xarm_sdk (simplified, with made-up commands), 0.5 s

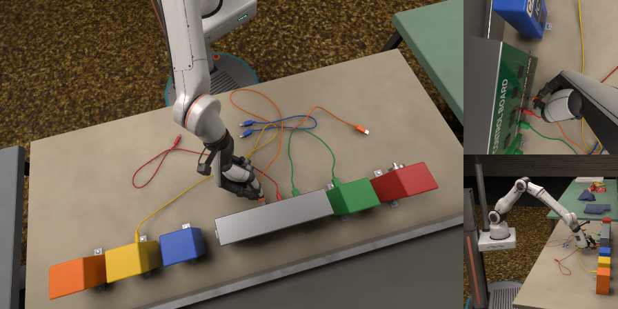R 758 -262 880, 75 50 -43, -15 -50 -85, 0, tips 38 77 168, 32 104 183, 9 62 106, -14 57 94, -30 56 84. Base. Camera 815 -380 1510, -29 16 -94, 60 80 -4
arm.set_servo_cartesian([757.9, -262.3, 880.2, -116.6, -17.4, -47.6])
arm.set_gripper_position(0)
arm.move_thumb(37.7, 77.1, 167.6)
arm.move_index(31.7, 104.0, 182.9)
arm.move_middle(9.1, 62.1, 105.7)
arm.move_ring(-13.8, 56.6, 94.2)
arm.move_little(-30.1, 55.5, 84.3)
base.move(0.0, 0.0, 0.0)

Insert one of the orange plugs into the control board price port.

arm.set_servo_cartesian([765.0, -266.4, 880.3, -116.2, -17.6, -47.2])
arm.move_thumb(38.1, 86.1, 163.0)
arm.move_index(31.1, 93.4, 181.7)
arm.move_middle(9.2, 62.2, 105.5)
arm.move_ring(-13.9, 56.6, 94.1)
arm.move_little(-29.8, 55.5, 84.4)
base.move(0.1, 0.0, 0.0)
